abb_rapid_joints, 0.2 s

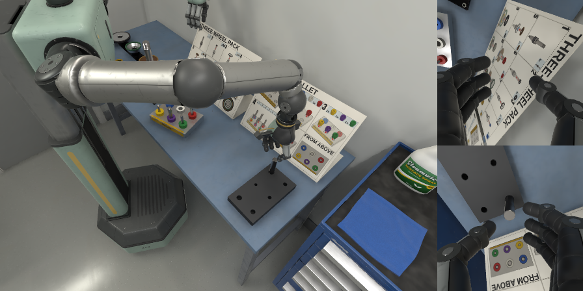R joints 108 33 -129 72 -67 23 28, 632 -327 958, -1 0 -100, -18 98 0, 37, tips 0 -28 145, 23 25 146, 0 27 146, -23 25 146. L joints 143 49 -133 113 -78 30 16, 475 310 1126, -1 -1 -100, 63 78 -1, 50, tips 0 34 145, 23 -33 146, 0 -33 146, -23 -33 147. Torso joints 763. Base. Camera 328 -810 1667, 13 61 -78, 98 -20 0
T_ROB_R: MoveAbsJ [108.2,33.3,-129.0,72.1,-67.3,23.4,27.9], vmax, fine, tool0;
T_ROB_R: g_MoveTo 36.7;
T_ROB_R: Set_thumb [0.0,-27.8,145.1];
T_ROB_R: Set_index [23.0,24.7,146.4];
T_ROB_R: Set_middle [0.0,26.6,146.3];
T_ROB_R: Set_ring [-23.0,24.6,146.4];
T_ROB_L: MoveAbsJ [142.9,48.7,-132.7,113.1,-78.0,30.1,15.7], vmax, fine, tool0;
T_ROB_L: g_MoveTo 50.0;
T_ROB_L: Set_thumb [0.0,34.4,144.8];
T_ROB_L: Set_index [23.0,-32.9,146.4];
T_ROB_L: Set_middle [0.0,-33.3,146.2];
T_ROB_L: Set_ring [-23.0,-32.6,146.5];
Set_torso [763.4];
Set_base [0.0,0.0,0.0];

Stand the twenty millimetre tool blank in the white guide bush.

T_ROB_R: MoveAbsJ [103.7,33.6,-126.3,69.3,-66.7,20.6,27.1], vmax, fine, tool0;
T_ROB_R: g_MoveTo 36.6;
T_ROB_R: Set_thumb [0.0,-27.7,145.2];
T_ROB_R: Set_index [23.0,25.2,146.2];
T_ROB_R: Set_middle [0.0,27.0,146.2];
T_ROB_R: Set_ring [-23.0,25.1,146.1];
T_ROB_L: MoveAbsJ [142.9,48.7,-132.7,113.2,-77.9,30.1,15.8], vmax, fine, tool0;
T_ROB_L: g_MoveTo 49.4;
T_ROB_L: Set_thumb [0.0,34.1,144.8];
T_ROB_L: Set_index [23.0,-32.1,146.1];
T_ROB_L: Set_middle [0.0,-33.5,146.1];
T_ROB_L: Set_ring [-23.0,-32.3,146.5];
Set_torso [764.2];
Set_base [-0.2,-0.1,0.0];
